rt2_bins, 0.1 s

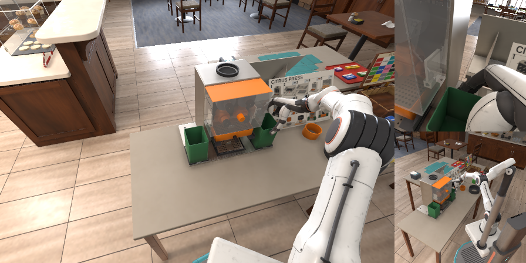R 773 85 150, -25 36 -90, 82 57 0, 110, tips 21 5 177, 34 137 180, 9 135 178, -14 61 79, -31 60 72. Base. Camera 17 183 827, 63 23 -74, 34 -94 0

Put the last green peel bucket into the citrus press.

0 128 128 128 128 128 128 42 128 124 128 128 132 127 128 130 128 128 128 130 128 127 129 128 128 128
